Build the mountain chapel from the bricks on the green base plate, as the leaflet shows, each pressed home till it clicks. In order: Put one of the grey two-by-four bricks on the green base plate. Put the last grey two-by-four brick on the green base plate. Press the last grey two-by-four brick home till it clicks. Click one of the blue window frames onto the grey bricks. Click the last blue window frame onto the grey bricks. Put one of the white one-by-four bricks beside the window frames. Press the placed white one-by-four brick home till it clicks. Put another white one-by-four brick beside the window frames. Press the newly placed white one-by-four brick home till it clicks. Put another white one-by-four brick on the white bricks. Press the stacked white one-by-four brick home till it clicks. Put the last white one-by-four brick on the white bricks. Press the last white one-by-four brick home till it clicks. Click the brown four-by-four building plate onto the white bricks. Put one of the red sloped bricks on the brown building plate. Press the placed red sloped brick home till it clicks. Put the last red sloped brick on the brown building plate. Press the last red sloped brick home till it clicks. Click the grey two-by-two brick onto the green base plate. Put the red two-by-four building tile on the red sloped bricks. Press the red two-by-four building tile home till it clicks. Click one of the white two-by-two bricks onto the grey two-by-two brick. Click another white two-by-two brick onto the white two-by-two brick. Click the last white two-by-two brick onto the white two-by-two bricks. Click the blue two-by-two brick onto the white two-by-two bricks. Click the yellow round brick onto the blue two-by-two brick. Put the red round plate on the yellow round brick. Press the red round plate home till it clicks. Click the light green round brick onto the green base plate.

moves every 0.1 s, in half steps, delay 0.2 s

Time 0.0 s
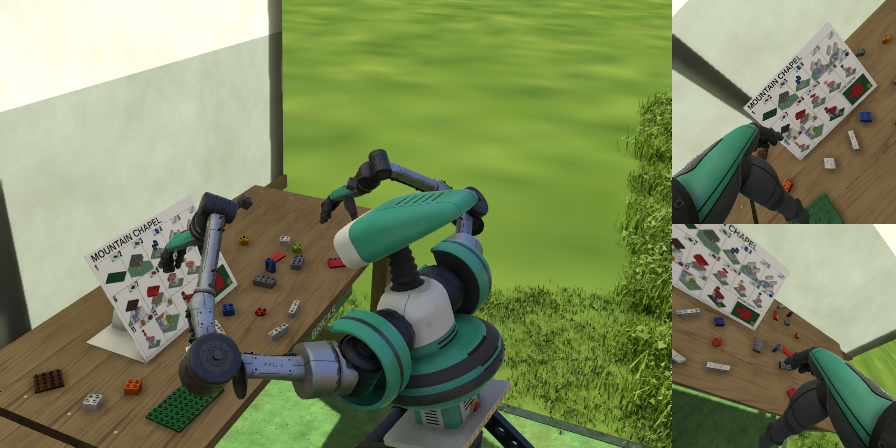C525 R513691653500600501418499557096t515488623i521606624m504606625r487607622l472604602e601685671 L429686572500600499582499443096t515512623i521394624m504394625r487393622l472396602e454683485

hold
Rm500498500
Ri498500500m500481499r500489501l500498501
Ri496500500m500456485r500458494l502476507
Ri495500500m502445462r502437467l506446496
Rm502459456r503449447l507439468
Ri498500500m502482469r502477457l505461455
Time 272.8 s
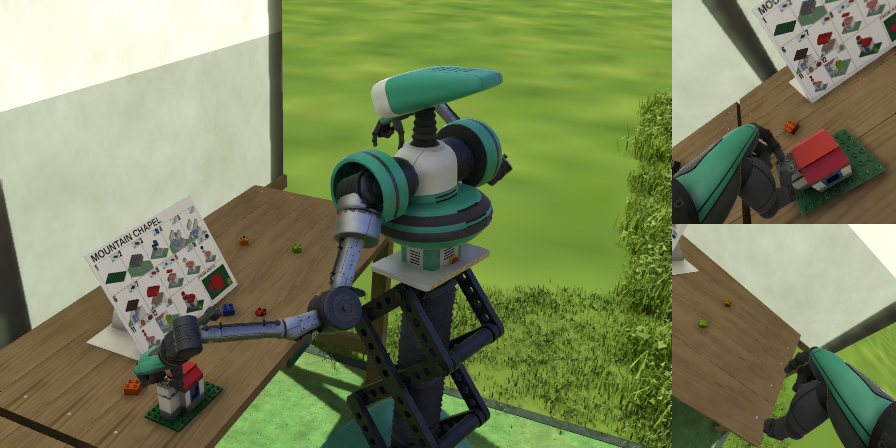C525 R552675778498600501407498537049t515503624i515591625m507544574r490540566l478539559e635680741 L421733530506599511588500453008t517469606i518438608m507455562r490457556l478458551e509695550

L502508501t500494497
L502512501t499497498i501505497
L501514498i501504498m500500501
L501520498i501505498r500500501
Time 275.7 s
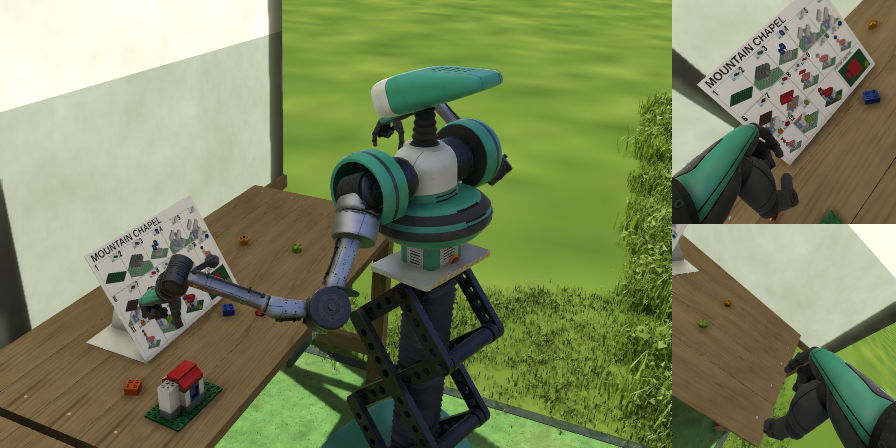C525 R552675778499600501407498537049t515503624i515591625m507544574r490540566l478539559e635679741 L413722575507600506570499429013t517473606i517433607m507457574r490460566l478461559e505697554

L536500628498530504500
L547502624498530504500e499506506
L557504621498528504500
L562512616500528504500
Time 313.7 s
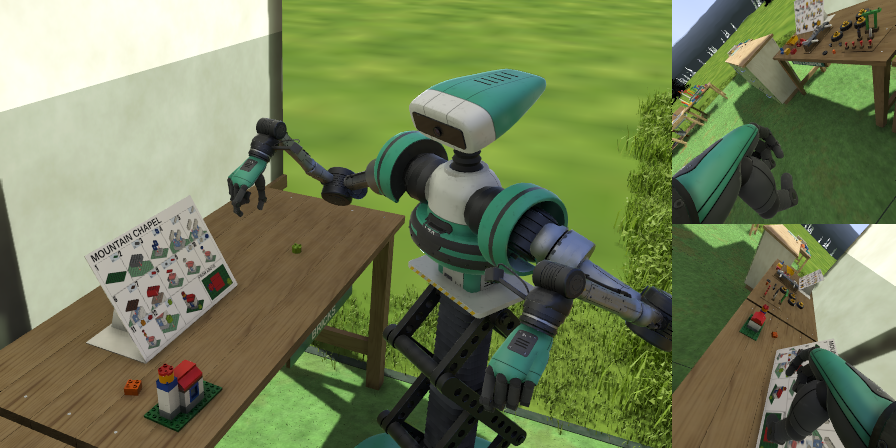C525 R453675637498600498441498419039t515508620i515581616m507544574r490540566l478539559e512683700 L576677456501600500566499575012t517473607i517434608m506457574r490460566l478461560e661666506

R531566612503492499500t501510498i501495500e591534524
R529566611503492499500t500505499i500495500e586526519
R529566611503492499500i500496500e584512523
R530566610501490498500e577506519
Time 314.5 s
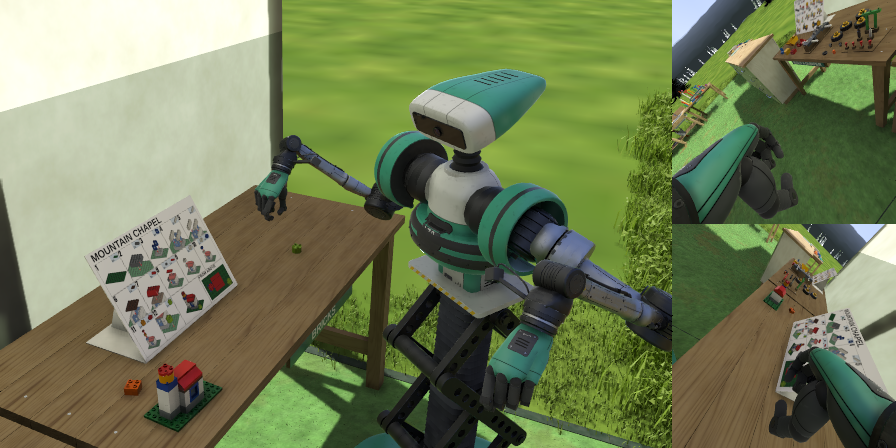C525 R465702681499600499450498414016t516524606i517566608m507544574r490540566l478539559e545697707 L576677456501600500566499575012t517473607i517434608m506457574r490460566l478461560e661666506

R530566610503492499500t500499500i500499500m499500500r500499500l501500500
R527566606502492501500t500503499i500498499m500500499r500500499
R528572604502492501500t500502501i500502501m500500501r500500501l500500501
R526578599501492498500i500502500
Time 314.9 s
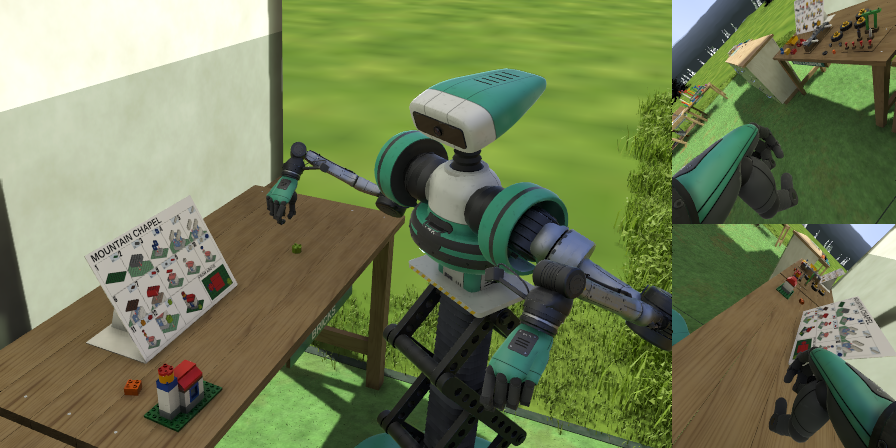C525 R472717707499600499456499410013t517526606i518565607m506544574r490540566l479539559e554695708 L576677456501600500566499575012t517473607i517434608m506457574r490460566l478461560e661666506

R522580584503494499500
R516578563502496501500
R509568537
R503552517503498499500
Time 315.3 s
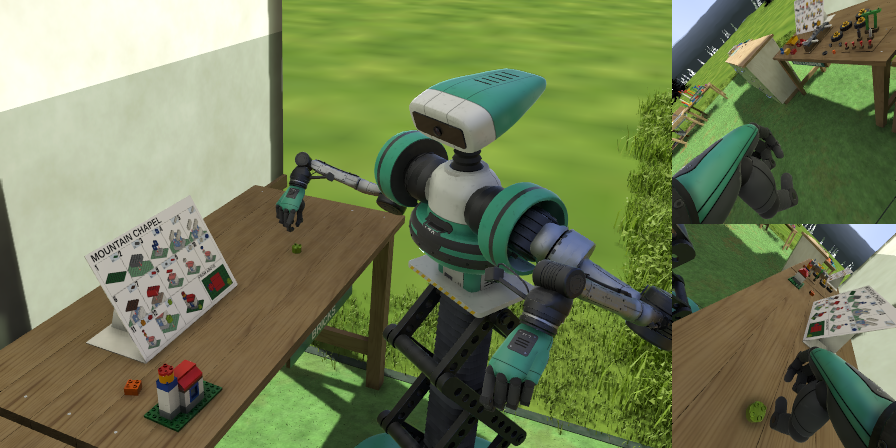C525 R477733725499600499460499408012t517528607i518566607m506544574r490540567l479539560e555694710 L576677456501600500566499575012t517473607i517434608m506457574r490460566l478461560e661666506

R501530503
hold
hold
hold
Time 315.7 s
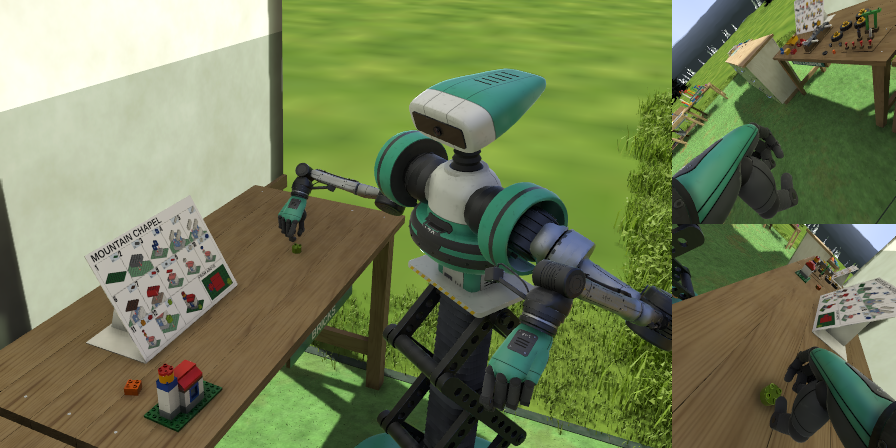C525 R478743729499600500461500408012t517528607i518566607m506544575r490540567l479539560e554694709 L576677456501600500566499575012t517473607i517434608m506457574r490460566l478461560e661666506

R497508501499500502500
R497520501
R498526499
R500526500
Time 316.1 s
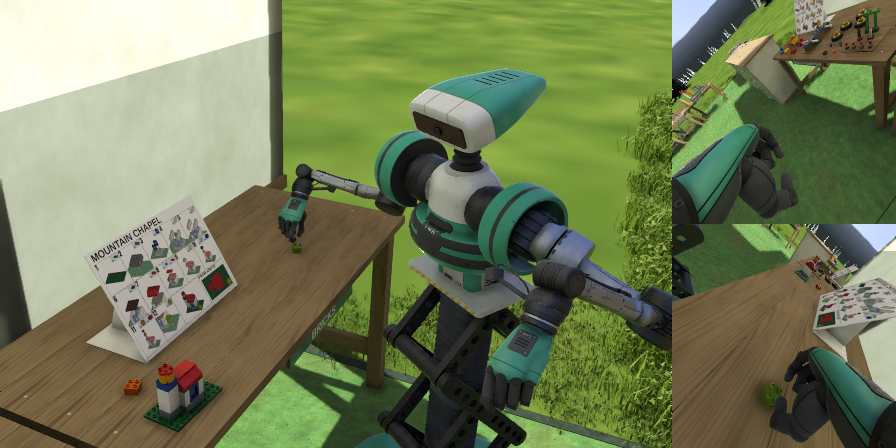C525 R478743729499600500461500408012t517528607i518566607m506544575r490540567l479539560e554694709 L576677456501600500566499575012t517473607i517434608m506457574r490460566l478461560e661666506

R500522500
R500516500t500503499i500498500
R500510500t500505499i500495500
Rt500505500
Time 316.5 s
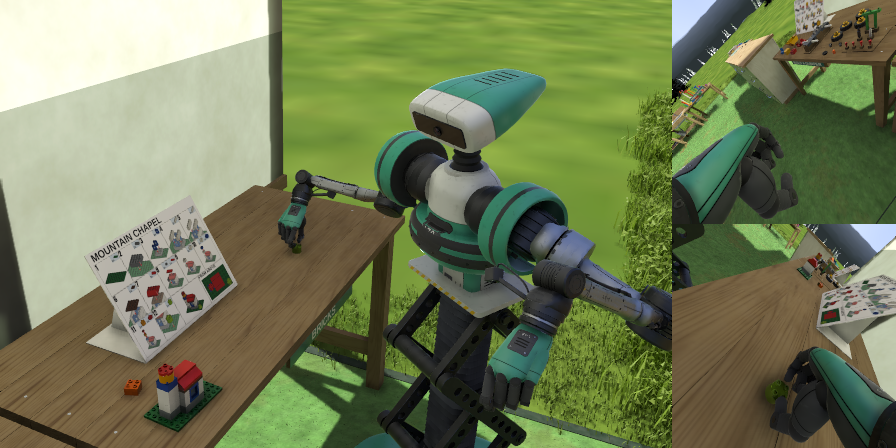C525 R477749729498600500461499408012t517528607i518566607m506544575r490540567l479539560e553695708 L576677456501600500566499575012t517473607i517434608m506457574r490460566l478461560e661666506

Ri500495500
R500500500t500498500i500499500r500500499
Rt500501498i501496498m500500498r500500498l500500498
Rt500505496i501494496m500500497r500500497
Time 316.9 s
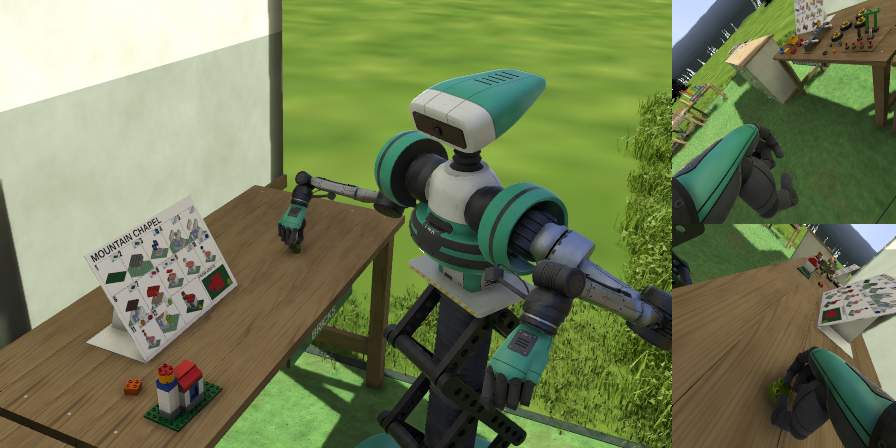C525 R477750729498600500461499408007t517531607i518563608m506544574r490540567l479539560e553696708 L576677456501600500566499575012t517473607i517434608m506457574r490460566l478461560e661666506

Rt501505497m500500497r500500497l501500497
Rt500502499i500497499m500500497r500500497
Rt500501499m500500497r500500497l501501497
Rm500500497r500500497
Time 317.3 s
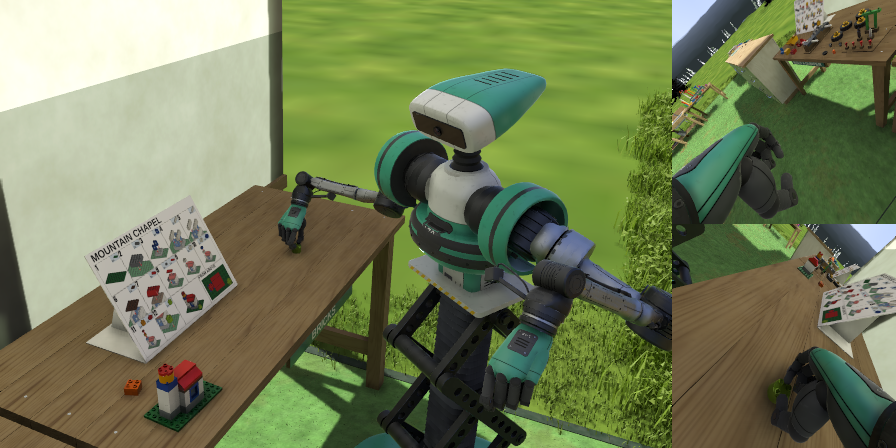C525 R477750729498600500461499408007t518531606i518563608m506544571r490540563l479539557e553696708 L576677456501600500566499575012t517473607i517434608m506457574r490460566l478461560e661666506

Rm500500497r500500497l500500498
Rm500500497r500501498l500500498
hold
hold
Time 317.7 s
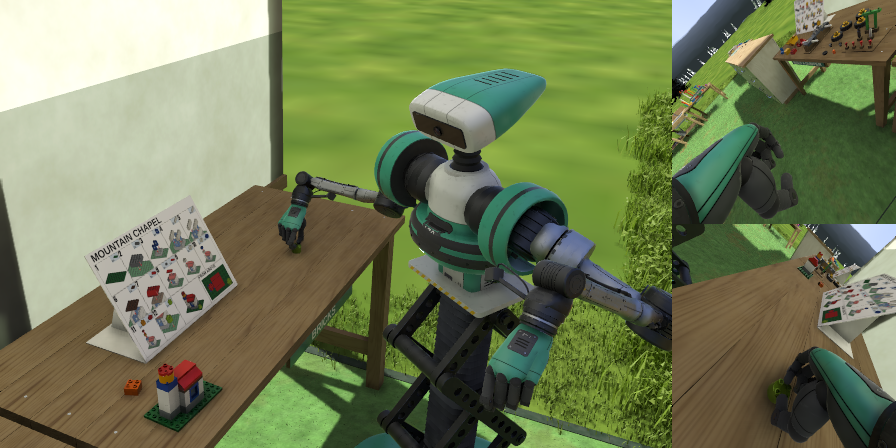C525 R477750729498600500461499408007t518531606i518563608m507544568r490540560l479540554e553696708 L576677456501600500566499575012t517473607i517434608m506457574r490460566l478461560e661666506

R499470497m500501499r499501499l500501499
R496440494
R489412477
R481402456t500502499i501496498m500500499r500501499
R468408429
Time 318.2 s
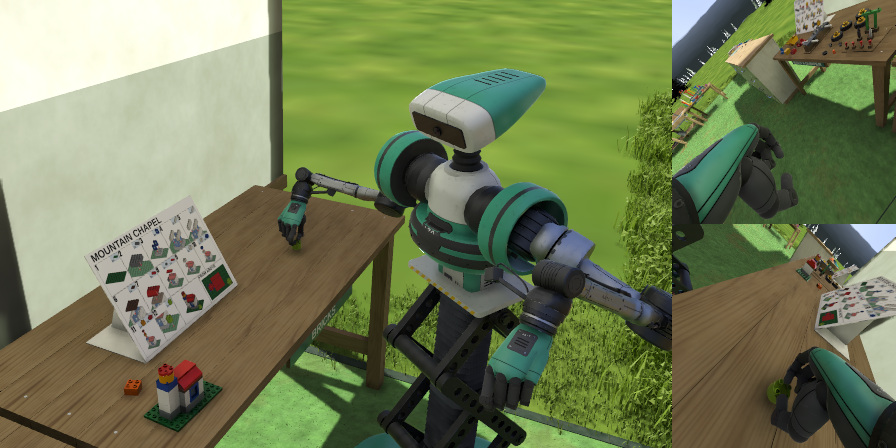C525 R477744728498600500461499408008t518531606i518563608m507544565r490542559l479541553e553695709 L576677456501600500566499575012t517473607i517434608m506457574r490460566l478461560e661666506

R458424407498500499500t500503498i501495497m500500498r500501498l500501499e487500500
R452446393t500504498e479502499
R449464385t500505498i501494497
R444478380t500505497i501493496l500500499
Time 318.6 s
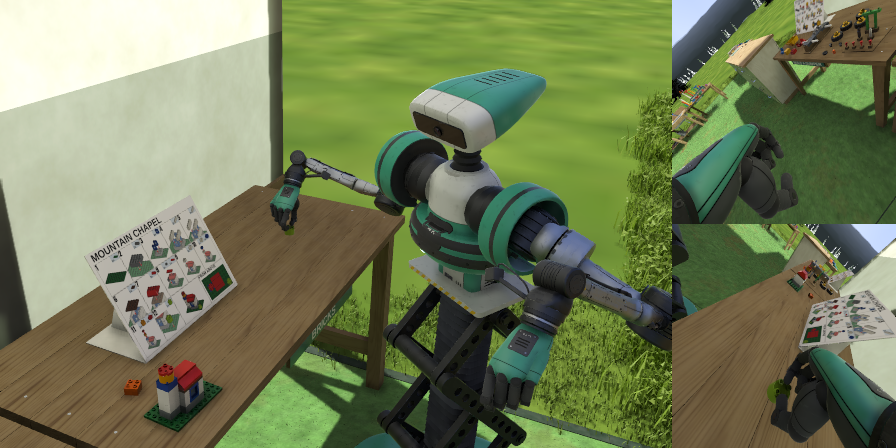C525 R471726715498600500461499408008t518531606i518563608m507544564r490542558l478541552e553694709 L576677456501600500566499575012t517473607i517434608m506457574r490460566l478461560e661666506

R445488378
R446496377t500507497i501491497
R449500376
R451500375
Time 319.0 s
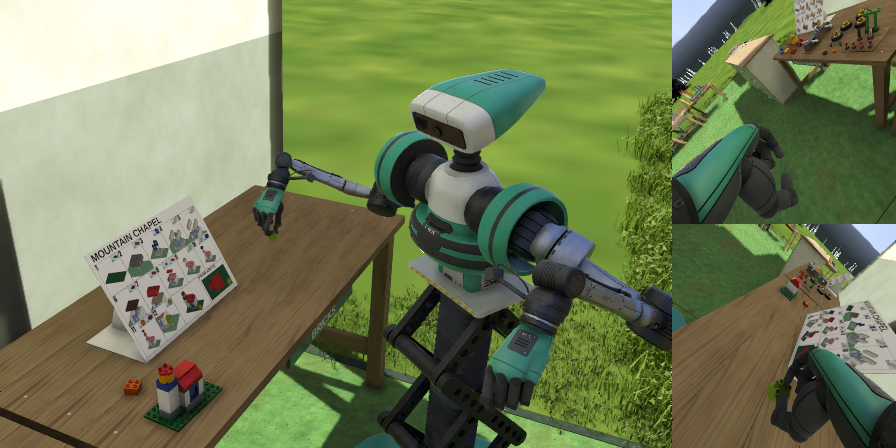C525 R460720691499600500461499408007t518531606i518563607m507545563r490543556l478542551e546695708 L576677456501600500566499575012t517473607i517434608m506457574r490460566l478461560e661666506

R454500374
R457500373499506502500
R461500373499514502500
R467500371499528502500
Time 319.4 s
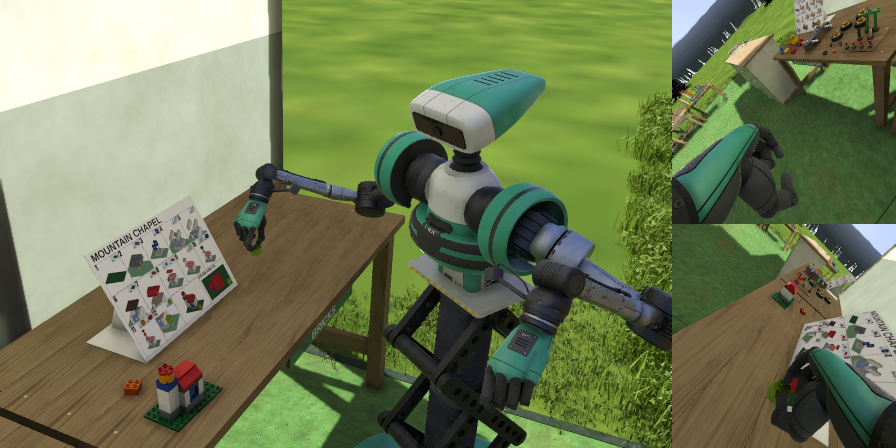C525 R450720666499600499461499408007t518531607i518562609m507545563r490543556l478542551e535695705 L576677456501600500566499575012t517473607i517434608m506457574r490460566l478461560e661666506

R472500369499540502500t500509496i502491495m500501499
R477502367497550501500
R480502366496556503500e458528435
R485502364498560504500e459538414
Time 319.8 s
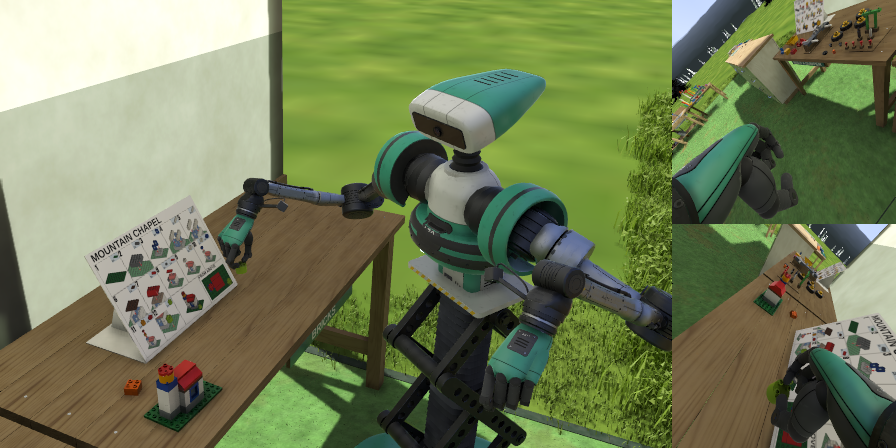C525 R444720643499600500449500414007t518531607i518562609m507545563r490543556l478542551e524695700 L576677456501600500566499575012t517473607i517434608m506457574r490460566l478461560e661666506

R490500364499562502500e458540393
R492500363499566502500
R496500365501566503500
R499504364501566503500
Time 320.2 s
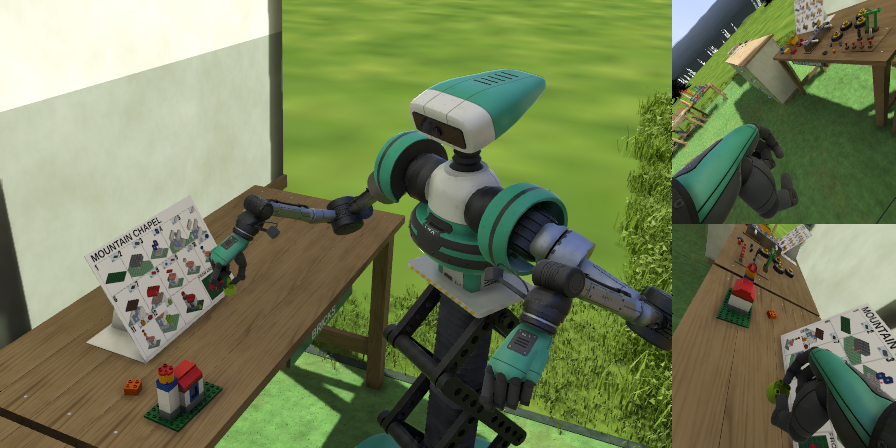C525 R440720612499600499417499444008t518531607i518562609m507546562r490543556l478542551e515702683 L576677456501600500566499575012t517473607i517434608m506457574r490460566l478461560e661666506

R501508363501566503500
R503516364501564503500
R504526367502560501500e482466356
R504546376502556501500e489454366
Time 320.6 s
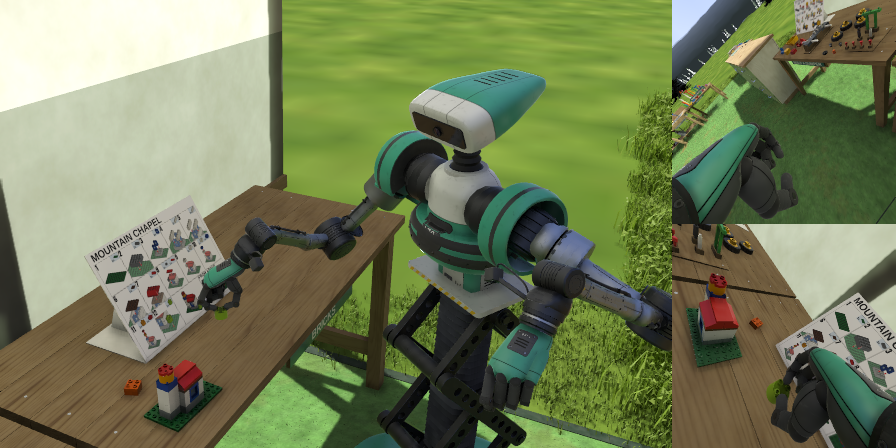C525 R439720588499600499402499481008t518531607i518562609m507546562r490543556l478542551e509705654 L576677456501600500566499575012t517473607i517434608m506457574r490460566l478461560e661666506

R499562391501552503500
R503578419499542502500
R503584448499532502500e509460427
R502576477500518500500e498470463
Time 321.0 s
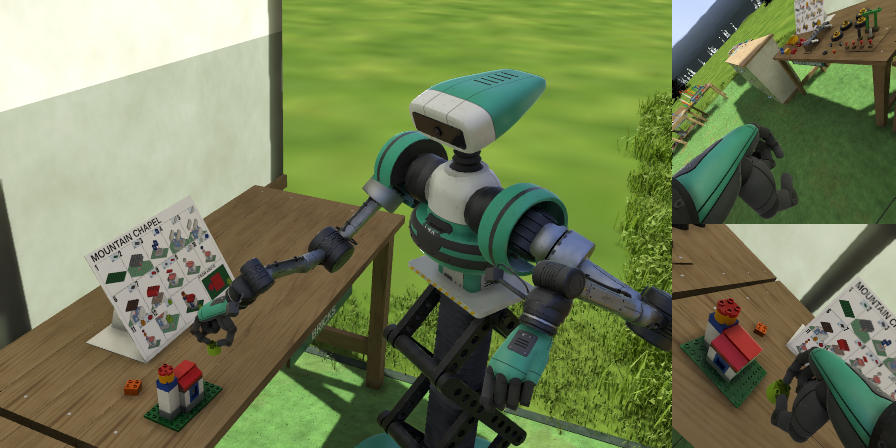C525 R440727562499600500403499523008t518531607i518562609m507546562r490543556l478542551e507697626 L576677456501600500566499575012t517473607i517434608m506457574r490460566l478461560e661666506

R498554495500508500500e494482486
R499530502e496496498
Rt500507497r500501499e499500502
Rt500505498i501494497
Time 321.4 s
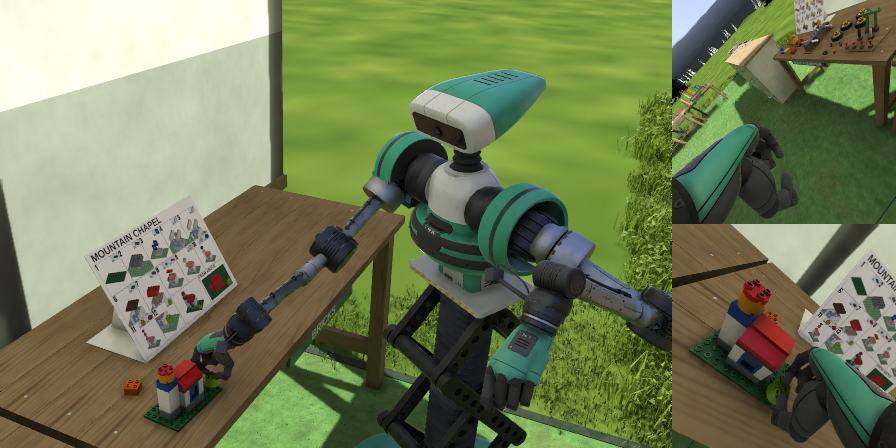C525 R440744552499600501409499541008t518531607i518562609m507546562r490543556l478542551e508691615 L576677456501600500566499575012t517473607i517434608m506457574r490460566l478461560e661666506

Rt500504498i501495497m500499501r500500501l501500501
Rm500499502
R500502500503500499500
R499504502504502500500l500499501
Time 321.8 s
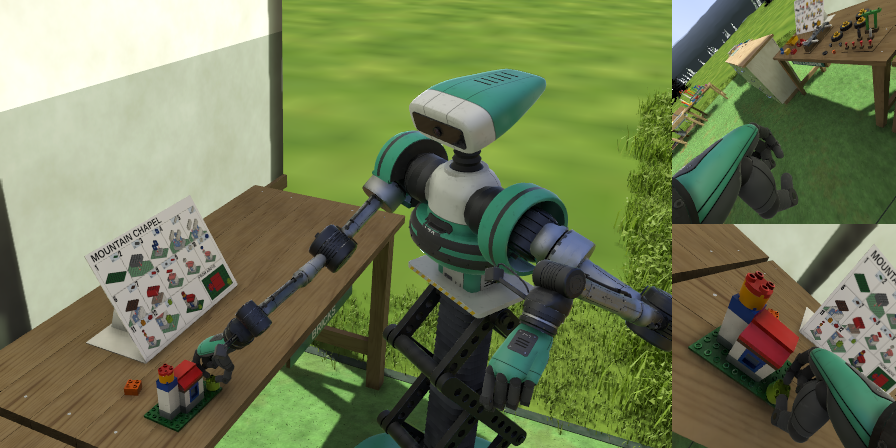C525 R440745552499600500409499542008t518531607i518562608m507545563r490543556l478542551e508691615 L576677456501600500566499575012t517473607i517434608m506457574r490460566l478461560e661666506

R500504500e495486493
R500508500e492488498
R499514502e494492499
R501520503e498498499
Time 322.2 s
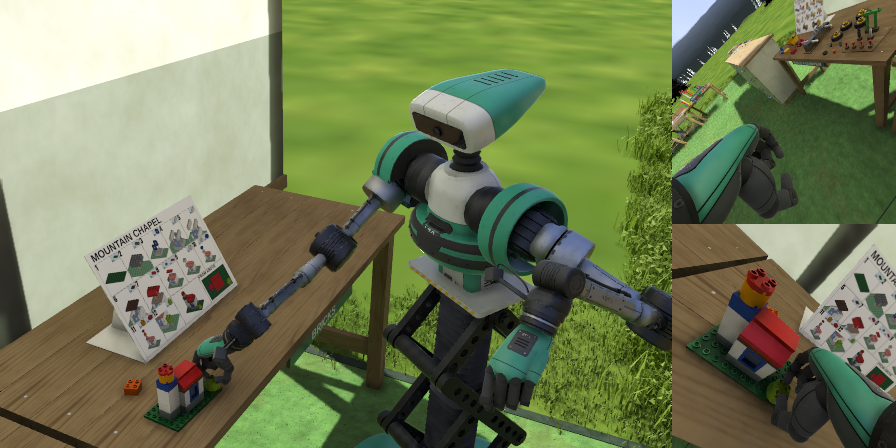C525 R440746552499600502409498542007t518531607i518562608m507545564r490543557l478541552e508689614 L576677456501600500566499575012t517473607i517434608m506457574r490460566l478461560e661666506

R500524504i501494498m500500501e498500499
R502530505t499505499i501493498m499500500e500502500
R501524507503500499500i501492497m500500499r500500499l500501499e500504500
Rt500507498
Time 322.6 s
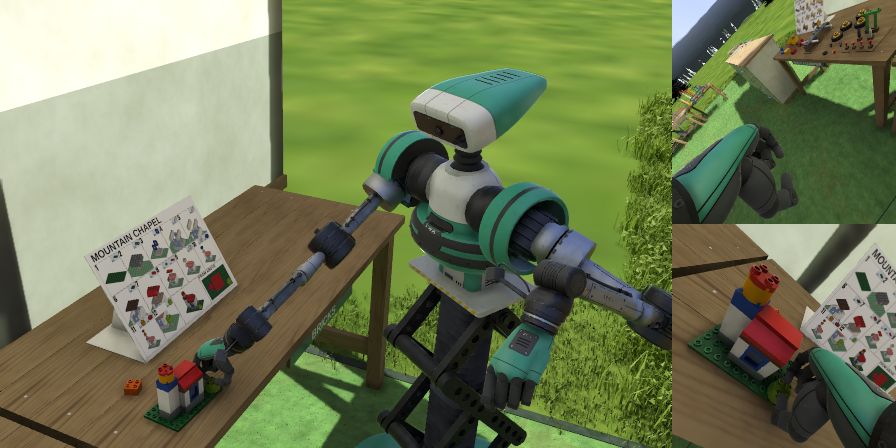C525 R440747552498600502409498542007t518531606i518563607m507545564r490543557l478541552e507688614 L577677456501600500566499575012t517473607i517434608m506457574r490460566l478461560e661666506

Rt500508497i501491497
Ri502490497
R500520504t500506498i501493498
R500510504t500502499i500497499
R499498502t500499500i500501500e489492504
R499494502t500498500
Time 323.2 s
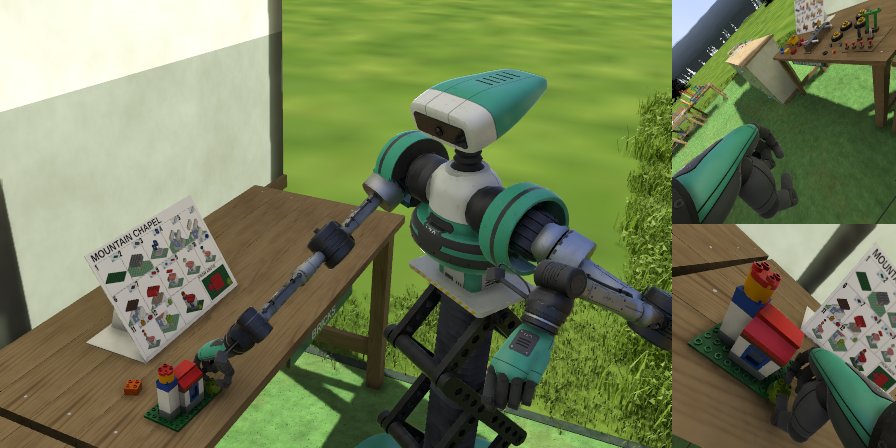C525 R440748552498600502409497542008t518531606i518563607m506544564r490543557l478542551e506688614 L577677456500600500566499575012t517473607i517434608m506457574r490460566l478461560e661666506

R499490502t500497500i500502500 Lt500502500i500497500
R502472501i500502500 Lt499508501i499492500
R502448501i500502500m500499504r500499504l500500502 Lt498513503i498487502
R500418500m500500506l501498505 Lt497515509i498484510
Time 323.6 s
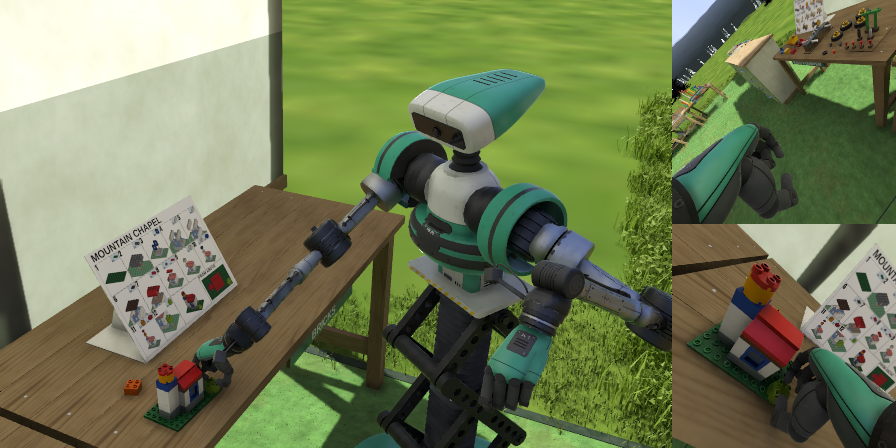C525 R439747552498600503409497542010t518529606i518564607m506544564r490543557l478542551e505687615 L576677456501600500566499575013t517473607i517433608m506457574r490460566l478461560e660666506

R500400500498500499500m500500506r500499503l500499503 Lt499514514i499486517
R500382500496500498500m500500506r500498504l501498505 Lt501515514i500488514
R500376500496500498500t499497500i499503500m500499505r500498504 Lt502510508
R499380502496500498500t499491502i499509500e474460503 Lt501506503i500495501
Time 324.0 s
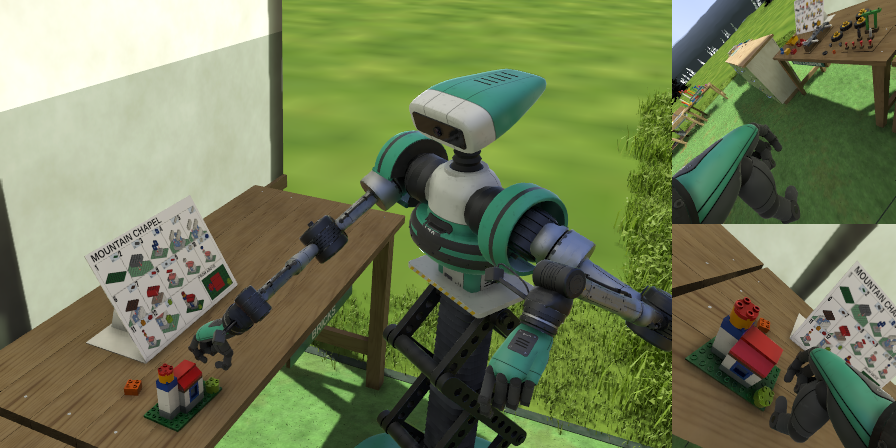C525 R440732552498600502409497542012t518528606i518566607m506544569r490542560l478540555e501685618 L576677456501600500566499575039t515490616i515414619m506457574r490460566l478461560e661666506

R500392500t498488503i498514503r500500502l500500502e478460500
R500416500498500499500t497485510i498516511r500500502e484466497
R500440500t498486514i498514517 Lt499501500
R500466500t500484514i500512513
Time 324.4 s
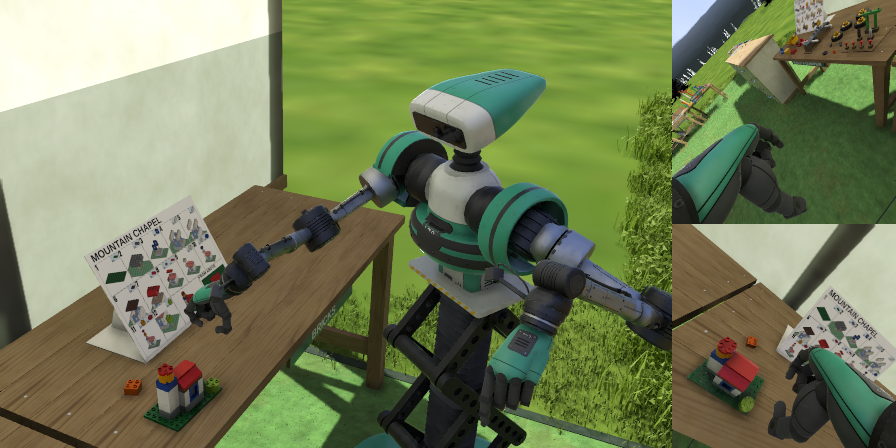C525 R440708552499600499409499542024t517520608i517574608m506543574r490540564l479539559e497678619 L576677456501600500566499575054t516500625i515406625m506457574r490460566l478461560e661666506

R500488500t502490508
Ri501505501
Rt501498501
Rt499499500i500502500
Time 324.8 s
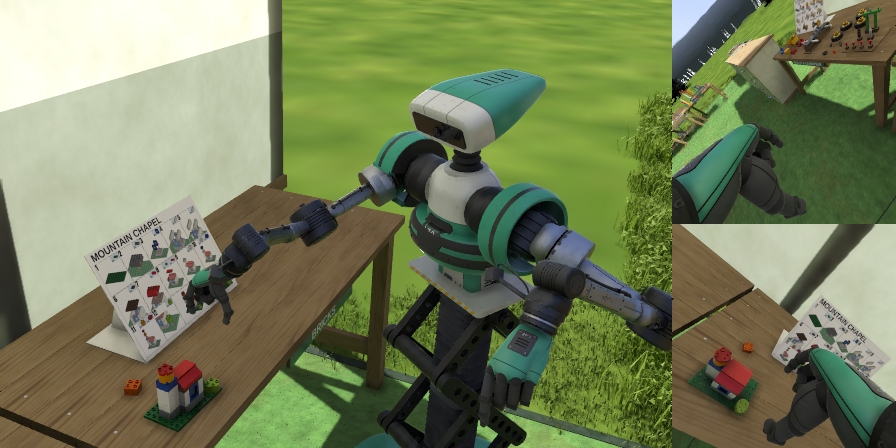C525 R440700552499600499409500542049t515503623i515591625m506543574r490540566l478539559e495675619 L576677456501600500566499575055t515501625i515406625m506457574r490460566l478461560e661666506

Rt498499500
hold
hold
hold
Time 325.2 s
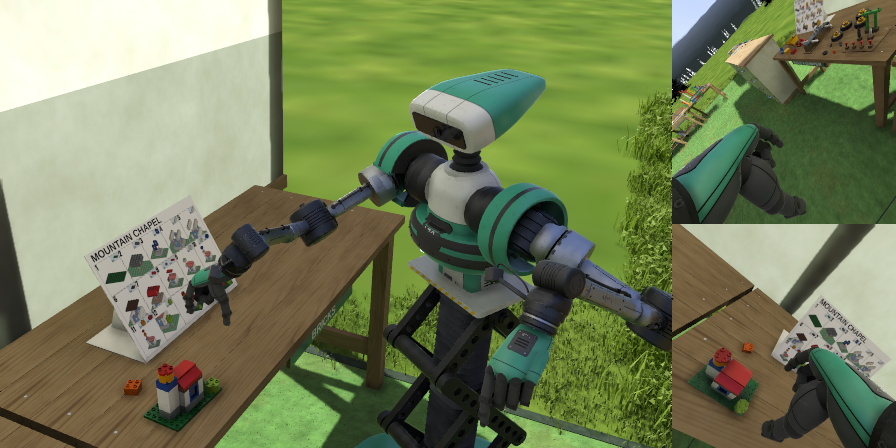C525 R440700552499600499409500542054t516500624i516595625m506543574r490540566l478539559e495675618 L576677456501600500566499575055t515501625i515406625m506457574r490460566l478461560e661666506

hold
hold
hold
hold
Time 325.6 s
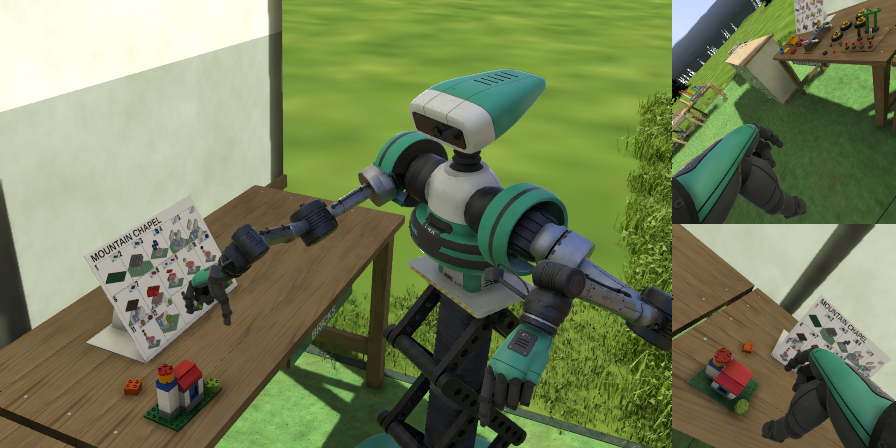C525 R440700552499600499409500542054t515499624i516595625m506543574r490540566l478539559e495675618 L576677456501600500566499575055t515501625i515406625m506457574r490460566l478461560e661666506

hold
hold
hold
hold
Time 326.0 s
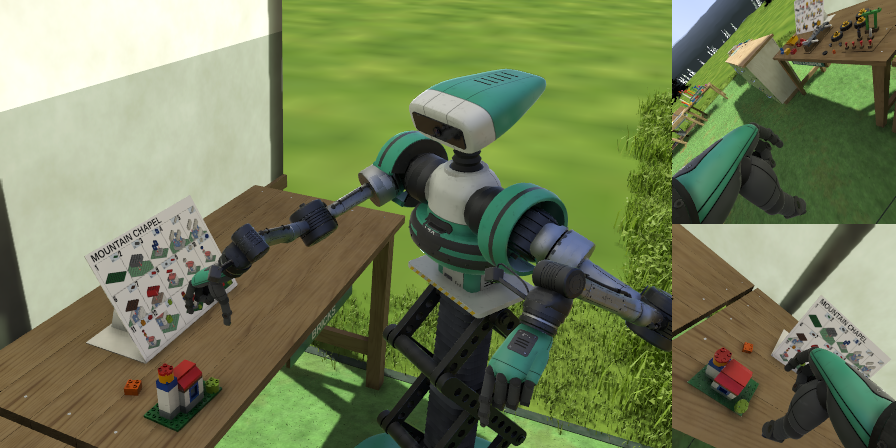C525 R440700552499600499409500542054t515499624i516595625m506543574r490540566l478539559e495675618 L576677456501600500566499575055t515501625i515406625m506457574r490460566l478461560e661666506

done
